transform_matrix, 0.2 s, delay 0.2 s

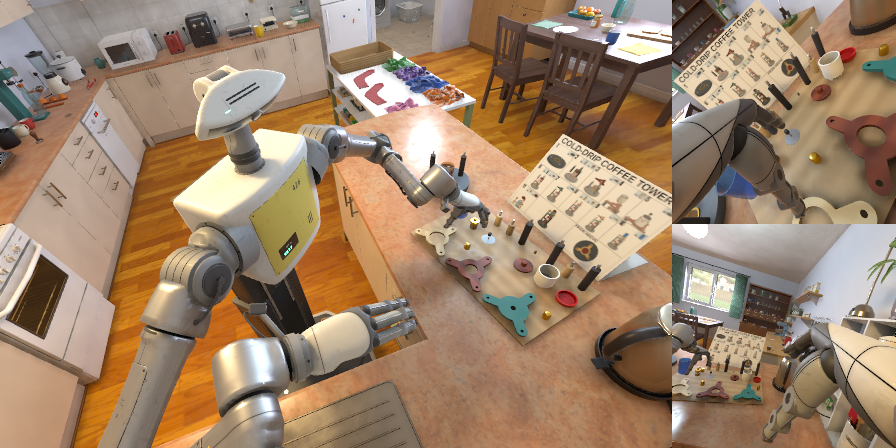R 410 -167 417, 18 61 -77, 74 43 52, 104, tips 9 -10 133, 25 112 135, 7 113 135, -11 113 131. L 492 420 111, 1 1 -100, -88 -47 -1, 104, tips 9 10 133, 26 -112 135, 7 -112 135, -11 -43 71. Base. Camera 529 -396 927, -40 58 -71, 88 45 -13
right matrix: -0.651 0.737 0.183 0.410 0.662 0.433 0.611 -0.167 0.371 0.519 -0.770 0.417; gripper: 0.104; thumb: 0.009 -0.010 0.133; index: 0.025 0.112 0.135; middle: 0.007 0.113 0.135; ring: -0.011 0.113 0.131
left matrix: 0.473 -0.881 0.007 0.492 -0.881 -0.473 0.015 0.420 -0.010 -0.013 -1.000 0.111; gripper: 0.104; thumb: 0.009 0.010 0.133; index: 0.026 -0.112 0.135; middle: 0.007 -0.112 0.135; ring: -0.011 -0.043 0.071
base: 0.000 0.000 0.000

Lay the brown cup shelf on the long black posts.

right matrix: -0.651 0.737 0.182 0.410 0.661 0.433 0.613 -0.168 0.373 0.519 -0.769 0.417
left matrix: 0.388 -0.922 0.006 0.534 -0.922 -0.388 0.002 0.332 0.001 -0.006 -1.000 0.079; gripper: 0.103; thumb: 0.009 0.009 0.133; index: 0.025 -0.112 0.135; middle: 0.007 -0.113 0.135
